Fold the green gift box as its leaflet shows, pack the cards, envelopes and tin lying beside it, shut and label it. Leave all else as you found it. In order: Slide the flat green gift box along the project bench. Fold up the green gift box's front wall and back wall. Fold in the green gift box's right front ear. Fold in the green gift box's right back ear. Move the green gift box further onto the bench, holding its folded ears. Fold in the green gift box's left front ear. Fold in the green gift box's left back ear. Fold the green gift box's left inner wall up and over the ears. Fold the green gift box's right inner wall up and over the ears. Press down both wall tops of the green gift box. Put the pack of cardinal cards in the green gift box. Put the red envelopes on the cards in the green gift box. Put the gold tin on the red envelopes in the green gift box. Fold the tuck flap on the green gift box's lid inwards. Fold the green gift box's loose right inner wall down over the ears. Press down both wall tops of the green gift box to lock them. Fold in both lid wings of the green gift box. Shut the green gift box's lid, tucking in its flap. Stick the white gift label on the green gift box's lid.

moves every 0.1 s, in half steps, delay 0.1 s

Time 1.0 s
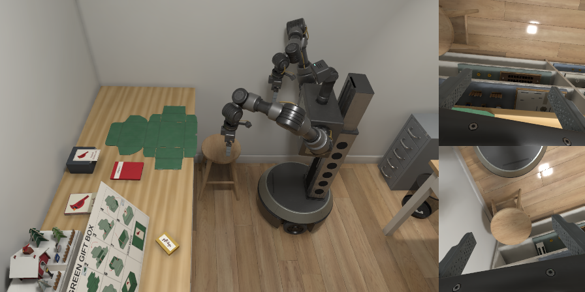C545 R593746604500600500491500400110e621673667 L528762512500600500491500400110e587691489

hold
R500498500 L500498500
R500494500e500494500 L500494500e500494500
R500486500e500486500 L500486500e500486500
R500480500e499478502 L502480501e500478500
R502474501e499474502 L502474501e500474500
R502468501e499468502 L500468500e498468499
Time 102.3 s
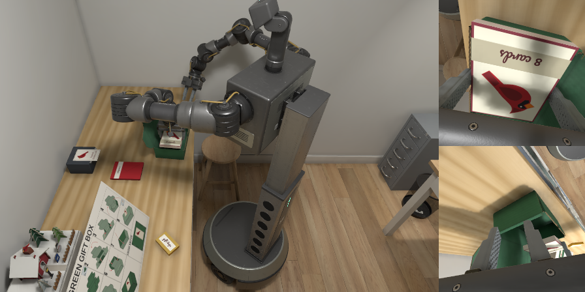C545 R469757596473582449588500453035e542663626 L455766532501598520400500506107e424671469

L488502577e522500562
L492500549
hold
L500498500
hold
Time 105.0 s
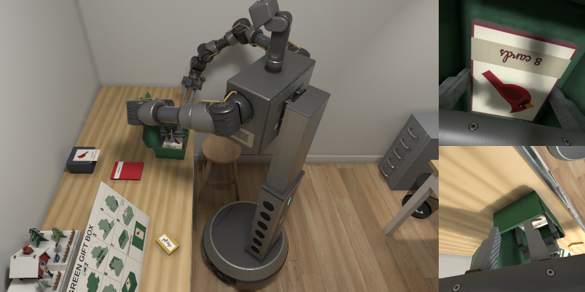C545 R469757596473582449588500453035e542663626 L454788544501598520400500506110e432687482

L500442500
L500432500
L500422500e484444494
L501426498e487444497
L500452500500500500500e491464495
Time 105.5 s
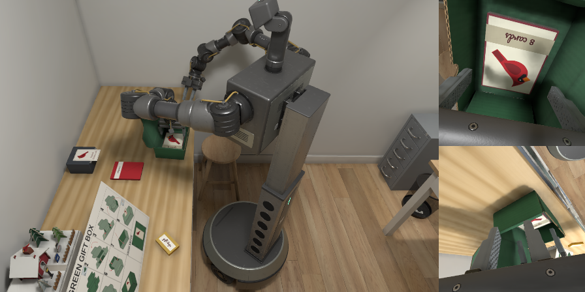C545 R469757596473582449588500453035e542663626 L453772544501598521400500506110e429677481

hold
hold
hold
hold
R526500515500526500500 L511464496500506503500
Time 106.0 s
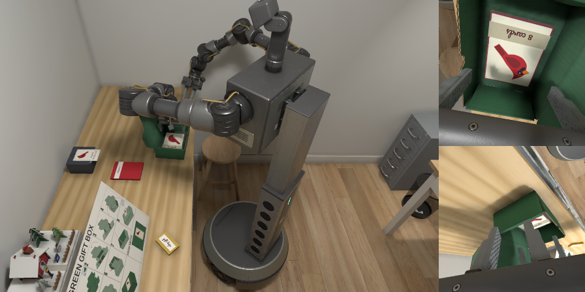C545 R469757596473582449588500453035e542663626 L453768544501598521400500506110e428673480

R553500531500552500500 L515432492502518507500
R568498541499562502500 L507424483504544517500
R568498541500562503500e603504543 L495436472505568528500e487440478
R565498538500560500500 L482452457506578532500e483446461
R560498537500560500500 L474464448505580531500
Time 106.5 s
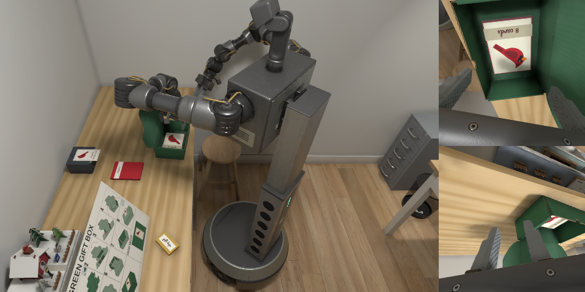C545 R483757605452582468556500417035e564664637 L454752539494597525411484543110e426661477

R562500539500560500500 L472472444505578531500
R565500541500560500500 L475474443506578532500
R569502542500560500500e569502510 L478478440506580532500
R571500541500560500500 L478478440506580532500
R569498540500560500500 L476480439506580532500e495504378
